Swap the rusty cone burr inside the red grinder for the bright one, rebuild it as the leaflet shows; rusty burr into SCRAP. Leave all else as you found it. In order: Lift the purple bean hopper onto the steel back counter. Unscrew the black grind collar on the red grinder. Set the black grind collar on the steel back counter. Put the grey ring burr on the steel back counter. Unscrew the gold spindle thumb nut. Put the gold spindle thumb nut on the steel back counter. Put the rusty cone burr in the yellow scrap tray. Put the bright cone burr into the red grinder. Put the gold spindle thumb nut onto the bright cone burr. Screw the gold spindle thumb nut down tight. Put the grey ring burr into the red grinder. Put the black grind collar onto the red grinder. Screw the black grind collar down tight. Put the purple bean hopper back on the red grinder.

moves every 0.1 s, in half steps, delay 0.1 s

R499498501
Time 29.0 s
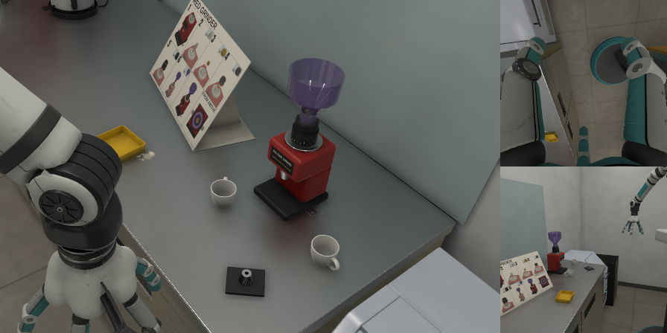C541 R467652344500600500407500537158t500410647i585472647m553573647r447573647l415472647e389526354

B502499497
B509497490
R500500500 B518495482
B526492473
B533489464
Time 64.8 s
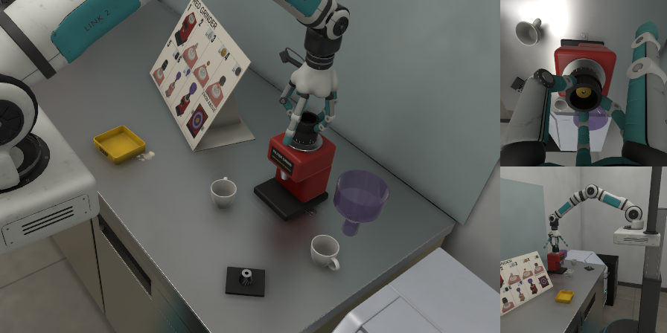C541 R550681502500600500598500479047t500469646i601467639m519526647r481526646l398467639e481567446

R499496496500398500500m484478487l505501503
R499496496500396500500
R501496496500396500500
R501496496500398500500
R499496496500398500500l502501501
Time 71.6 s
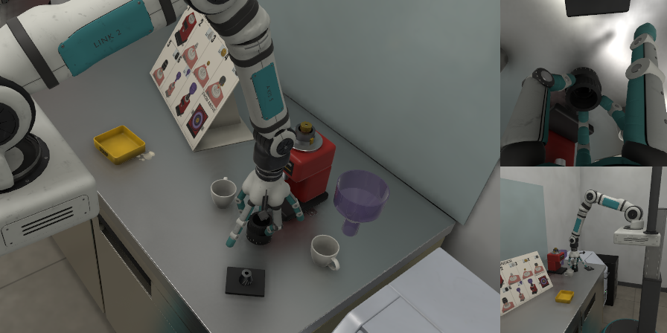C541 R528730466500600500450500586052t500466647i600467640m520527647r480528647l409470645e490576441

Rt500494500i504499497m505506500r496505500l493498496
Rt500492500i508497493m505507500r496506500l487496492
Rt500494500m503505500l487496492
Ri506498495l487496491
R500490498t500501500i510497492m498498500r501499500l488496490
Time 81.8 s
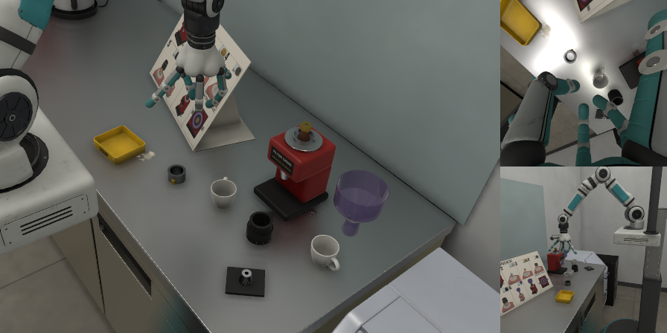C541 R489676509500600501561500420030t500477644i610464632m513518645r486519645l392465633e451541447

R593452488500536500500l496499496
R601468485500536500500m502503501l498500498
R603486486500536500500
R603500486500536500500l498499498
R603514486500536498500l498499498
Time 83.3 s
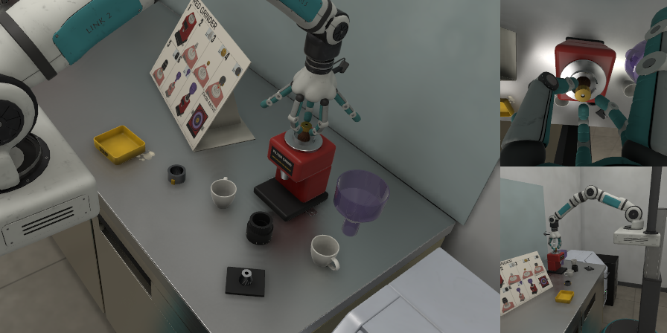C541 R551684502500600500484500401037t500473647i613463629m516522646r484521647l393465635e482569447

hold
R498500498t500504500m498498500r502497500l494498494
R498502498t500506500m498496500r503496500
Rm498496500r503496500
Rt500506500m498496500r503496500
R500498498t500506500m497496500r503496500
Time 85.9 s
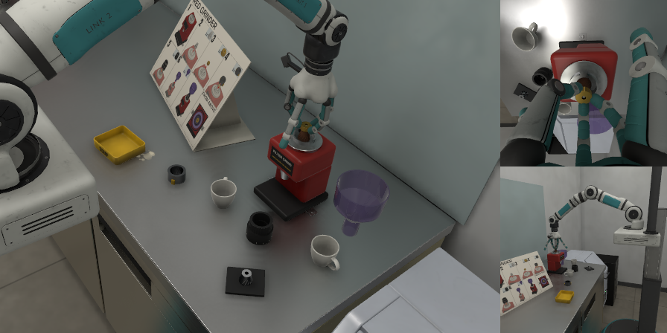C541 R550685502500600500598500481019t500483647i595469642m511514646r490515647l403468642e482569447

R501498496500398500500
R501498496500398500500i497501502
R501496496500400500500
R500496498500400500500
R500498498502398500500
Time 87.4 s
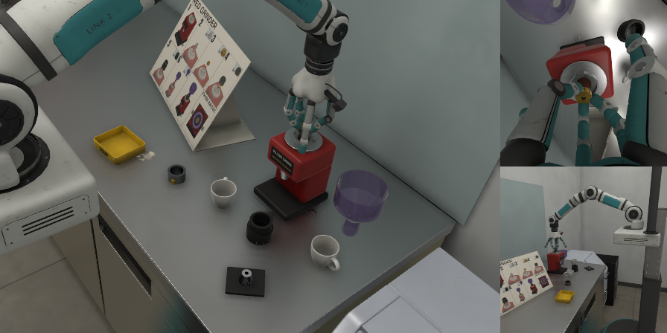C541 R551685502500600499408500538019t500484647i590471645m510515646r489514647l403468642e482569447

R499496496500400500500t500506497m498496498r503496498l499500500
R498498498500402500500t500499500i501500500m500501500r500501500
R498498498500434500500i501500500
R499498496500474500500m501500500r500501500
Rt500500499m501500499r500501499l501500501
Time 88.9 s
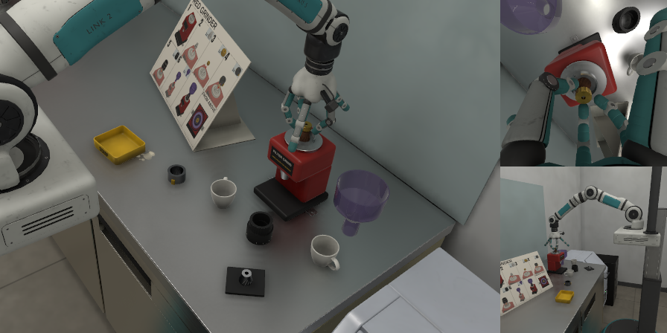C541 R550685502500600500429500570035t500475647i612464630m515521646r485520646l389464631e483569447

R501498496500600500500
R500496498500602500500l497499497
R498498498500602500500
R498498498500602500500i502499498
R498498498500602500500
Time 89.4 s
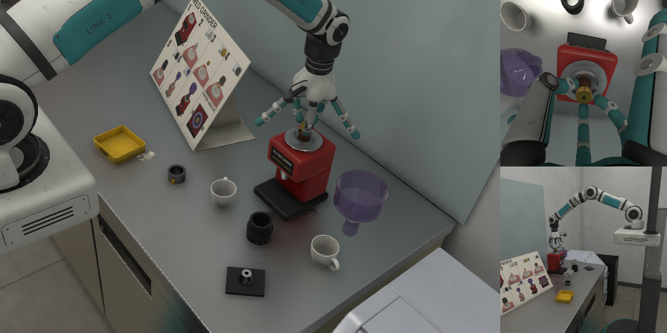C541 R551685502500600500519500598035t500475646i611464631m515521646r485520646l389464631e482569447

R499498496500600500500l498499498
R499498496500600500500i501500499
R500498498500602500500
R500498498500602500500l500500499
R498498498500602498500
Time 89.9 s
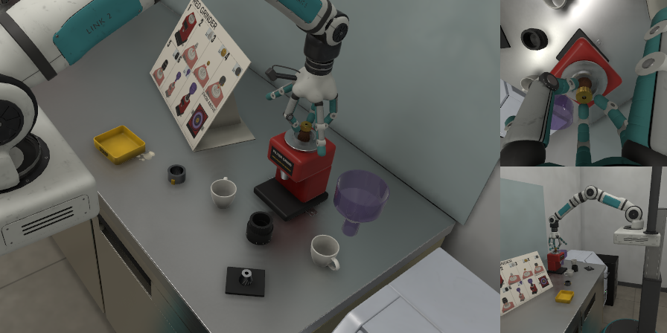C541 R551685502500600500592500539035t500475646i612464630m515521646r485520646l387463629e482569447

R499496496500602498500
R499496496502600500500l497499497
R500498498502600500500i502499498l496499496
R500498498500602500500i501499499l497499497
R498498498500602500500t500504500m498497500r502497500
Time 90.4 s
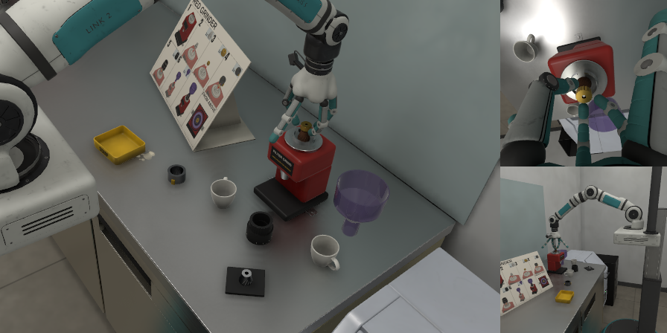C541 R551684502500600500584500445035t500475646i612464630m515521646r485520646l390464631e482569447

R498498498500602500500t500505500m497496500r503496500
R499498496500602500500t500505500
R499498496500600500500t500505500m497496500r503496500
R498498498500578500500t500505500m497496500r503496500
R500498498500536500500t500499500m497496500r503496500
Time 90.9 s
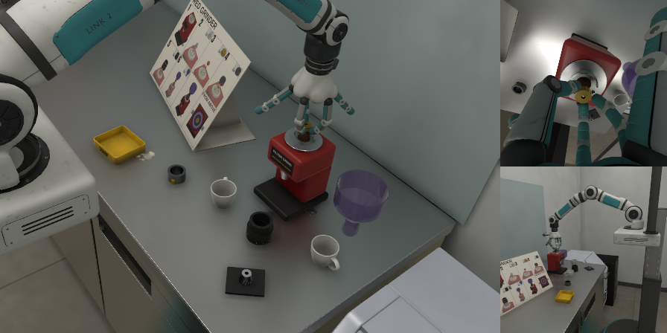C541 R550685502500600500501500400025t500480647i612463630m512517647r488516647l390464632e482569447

R501498496500508500500t500499500m498498500r500499500
Rt500507496i499500500m497496497r503495497l498499498
R498498498t500515493i497501503m494491494r507491494l501500501
R498498498500476498500t500519490i494502505m491488491r510487491l504501503
R498498498500434498500i494502505l506502505
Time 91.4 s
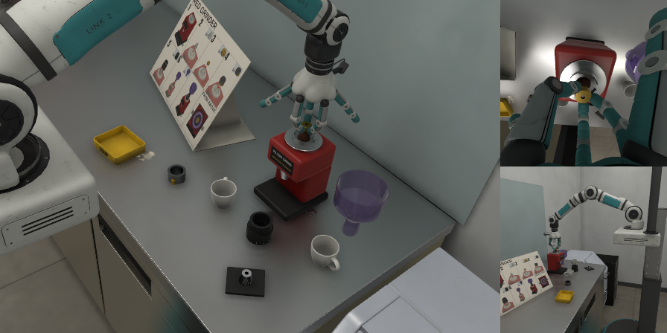C541 R551685502500600499484499401020t500482646i611464631m510514646r489514647l391464633e483569447

R498496498500406500500i494502505l506502505
R499496496500400500500i494502505l506502505
R499498496500400500500i494502504
R499496496500398500500i494502504
R499496496500398500500i495502504
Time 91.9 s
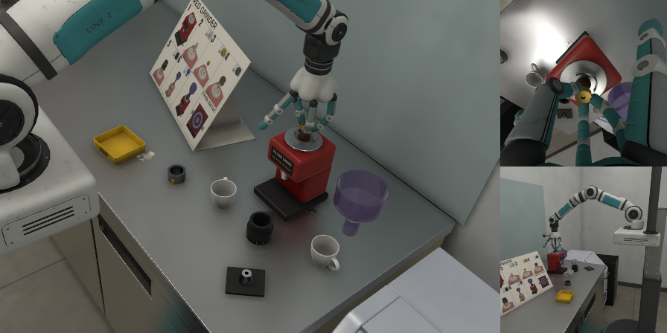C541 R551685502501600500553499415019t500483646i604466637m510514646r490514646l398467638e482569447

R499498496500398500500i494502504
R499496496500398502500
R499496496500398502500i499500500
R499498496500398500500i499500500
R499496496500398500500i499501500
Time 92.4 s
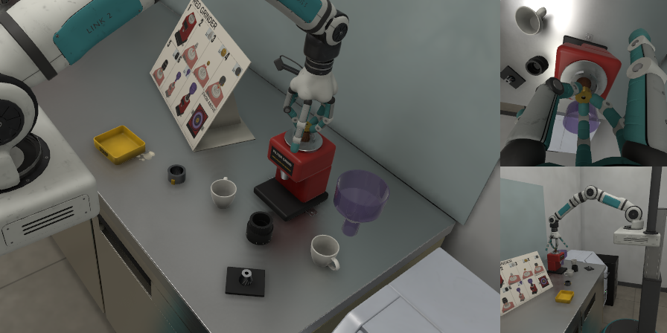C541 R551685502500600500600500508019t500483646i595469643m510514646r490514646l400467640e482569447

R499496496500398500500i497501502
R501498496500398500500t500516491i496502502r509487491
R501496496500398500500
R499496496500400500500
R499498496500400500500
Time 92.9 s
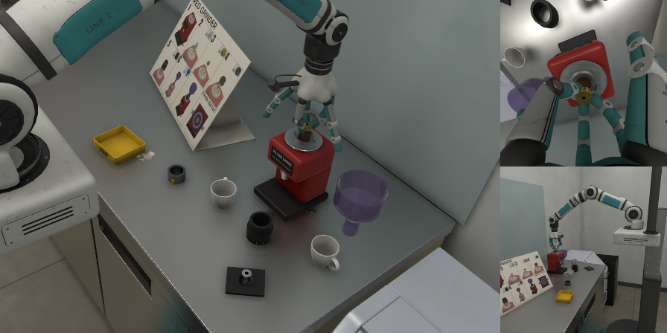C541 R550685502500600500549500587019t500483646i591471644m510514646r490514646l400467640e482569447

R501498496500398500500i498500500
R501496496500398500500
R501496496500398500500
R501496496500398500500
R499496496500398500500
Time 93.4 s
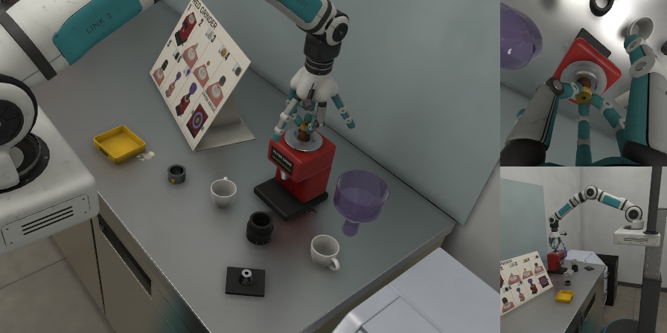C541 R550684502500600500455500589019t500483646i588471645m510515646r490515646l400467640e482569447

R498498498500398500500
R500498498500398500500
R500496498500398500500
R498496498502398500500t500510495m495492496r506492495
R499496496502398500500t500502499m499499499r501499499
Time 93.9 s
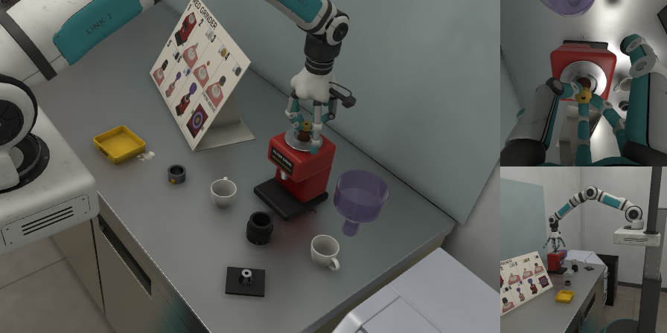C541 R551684502500600499401500512019t500483646i589471645m510515646r490514646l400467640e483569447

R499496496500412500500t500499500m500501500r500501500
R498498498500452500500r500501500
R498498498500486500500m501500500
Rt500499499m501500499r500501499
R498498498500514500500t500496499i503499499m503503499r498503499l498500499
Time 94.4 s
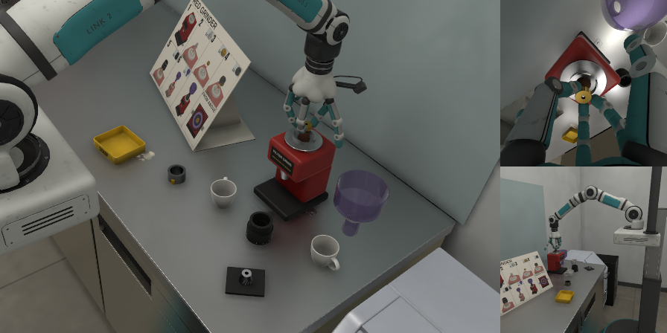C541 R551684502500600499412499452023t500481647i589471645m510516647r488516647l400467640e482569447

R498498498500552500500t500494500i513496493m504504500r497504500l494498495
R500498498500586498500i514496492
R501498496500600498500i516495490
R499498496502602500500i513496491l490497491
R498498498502602500500i510497492
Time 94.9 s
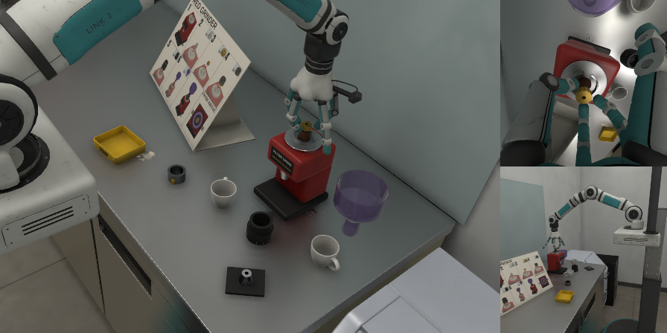C541 R551684502500600499400500507033t500475647i602467637m514520646r486520647l398466638e482569447

R498498498500602500500
R500498498500602500500l494498495
R500498498500602500500i504499496l495498495
R499498496500600500500i504499496l495498495
R499498496500600500500
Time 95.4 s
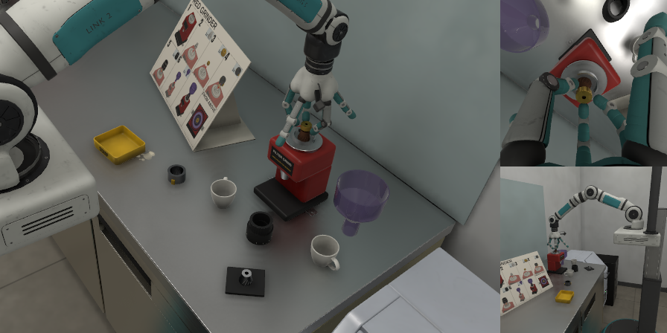C541 R551684502500600500451500587034t500475647i609465633m514520646r486520647l391464632e482569447

R498498498500602500500i504498496
R498498498502602500500
R500498498502602500500
R501496496500602500500
R499498496500602500500
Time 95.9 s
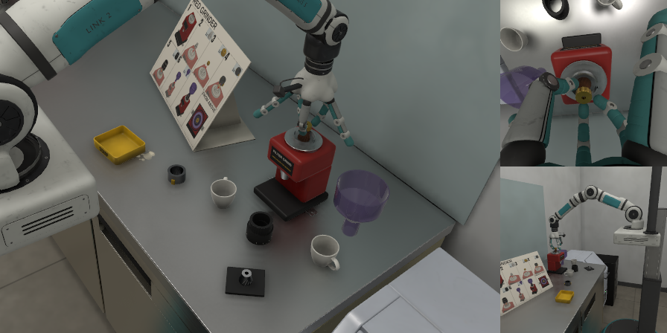C541 R551684502500600500545500589034t500475647i611464631m514520646r486520647l390464632e482569447

R498498498500600500500
R498498498500600500500
R498498498502602500500
R500498498502602500500
R501498496500602500500
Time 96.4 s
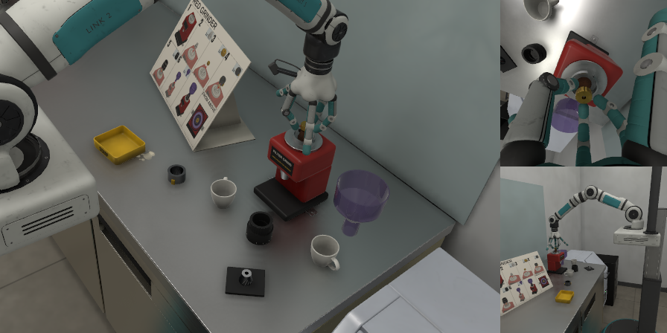C541 R550684502500600500599500512034t500475647i611464630m514520646r486520647l390464632e482569447

R499498496500602500500
R498498498500600500500
R498496498500600500500t500502500i501500499m500499500r501498500l497499497
R498498498500602500500t500505500m498496500r503496500
R498498498500602500500t500505500
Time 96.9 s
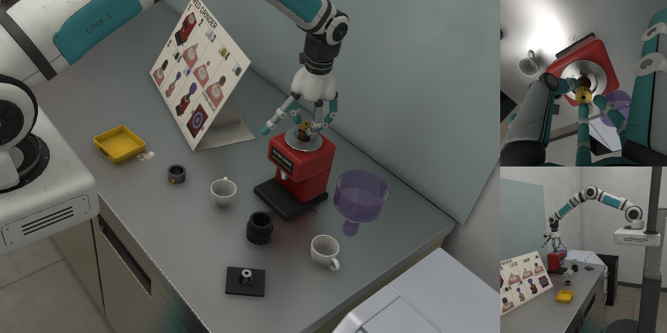C541 R551684502500600500566500425033t500475647i611464631m514520646r486520647l390464632e482569447

R499498496500602500500t500505500m497496500r503496500
R501498496500596500500t500505500m497496500r503496500
R501498496500562498500t500505500m497496500r503496500
R498498498500522498500t500500499m497496500r500499500
Rt500504498m499498499r502497498
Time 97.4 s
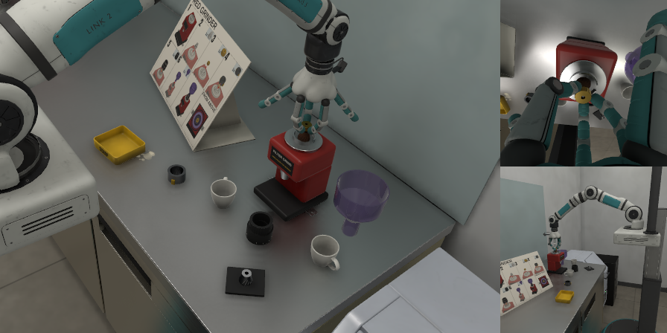C541 R551684502500600499489499401022t500481647i610464632m511515647r489516647l390464632e482569447

Rt500511494i501500499m495494495r505492495l499500499
R500498498502494500500t500515492i497501503m493491493r507489493l502501502
R498498498502460500500t500514493i494502505l505502505
R499496496500420500500i493502505l506502505
R498496498500402500500t500514493i494502505m493490494r507489494l506502504
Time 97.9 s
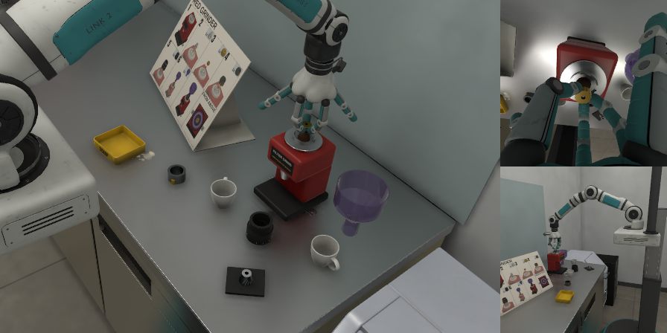C541 R551684502500600500498500400019t500482646i607465634m510514646r490515647l393465634e482569447

R498496498500400500500t500516491i494502504m492489493r508487492l505502504
R499496496500400500500t500517490i494502504m492487492r509486491l504501503
R499496496500398500500i496501503l505502503
R499496496500398500500i496501503l501500501
R499496496500398500500i497501502
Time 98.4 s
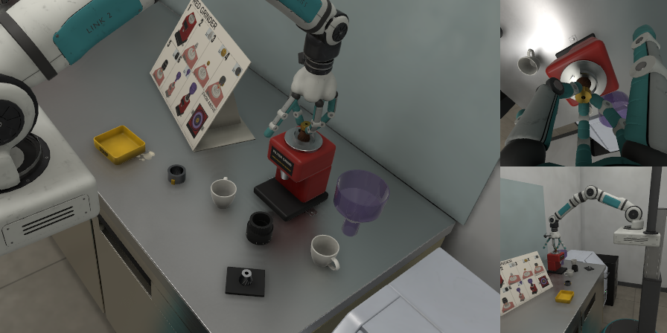C541 R551684502500600500581500441019t500483647i598468641m510514646r490514647l401468640e482569447

R499496496500398500500i501500499l502501501
R499496496500398500500l501501501
R499496496500398500500
R499496496500398500500l501500501
R499496496500398500500m491487491l499499499
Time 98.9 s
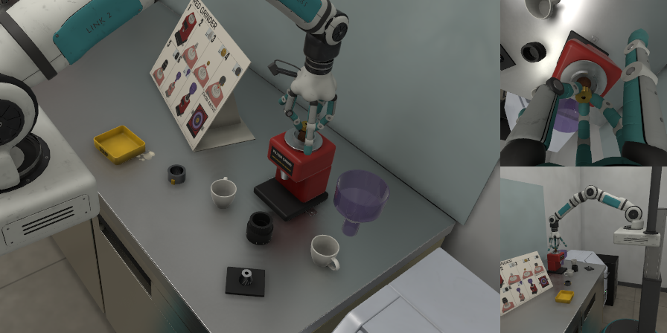C541 R551684502500600500594500534019t500483646i595469643m510514646r490515647l401468641e482568447

R499496496500398500500
R499496496500398500500
R501496496500398500500
R501496496500400500500
R499496496500400500500
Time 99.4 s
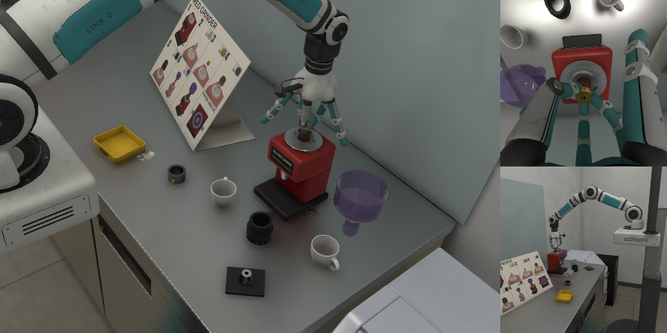C541 R550684502500600500533500595019t500483646i595469643m510514646r490515647l403468642e482569447

R501496496500398500500
R501496496500398500500
R501496496500398500500
R501496496500398500500
R499496496500398500500
